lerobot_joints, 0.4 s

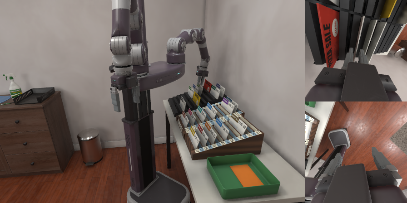R joints 55 2 24 126 0 28 -55, 214 -404 395, 0 0 -100, 0 -100 0, 94. L joints 93 72 4 71 -12 41 -129, 10 651 180, -13 -13 -98, -71 -68 18, 20. Torso joints 951. Base. Camera 741 -854 671, -61 70 -37, 77 64 -5
{"right_j1.pos": 54.6, "right_j2.pos": 2.2, "right_j3.pos": 23.9, "right_j4.pos": 125.9, "right_j5.pos": 0.1, "right_j6.pos": 27.7, "right_j7.pos": -54.7, "right_grip.pos": 100, "left_j1.pos": 92.5, "left_j2.pos": 71.8, "left_j3.pos": 4.2, "left_j4.pos": 71.0, "left_j5.pos": -11.7, "left_j6.pos": 40.5, "left_j7.pos": -129.4, "left_grip.pos": 21, "t1.pos": 951.4, "forward.pos": 0.0, "left.pos": 0.0, "turn_left.pos": 0.0}

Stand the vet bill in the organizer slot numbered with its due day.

{"right_j1.pos": 54.6, "right_j2.pos": 2.2, "right_j3.pos": 23.9, "right_j4.pos": 125.9, "right_j5.pos": 0.1, "right_j6.pos": 27.7, "right_j7.pos": -54.7, "right_grip.pos": 100, "left_j1.pos": 92.9, "left_j2.pos": 74.1, "left_j3.pos": 4.7, "left_j4.pos": 69.5, "left_j5.pos": -12.1, "left_j6.pos": 39.2, "left_j7.pos": -129.3, "left_grip.pos": 21, "t1.pos": 951.5, "forward.pos": 0.0, "left.pos": 0.1, "turn_left.pos": 0.0}
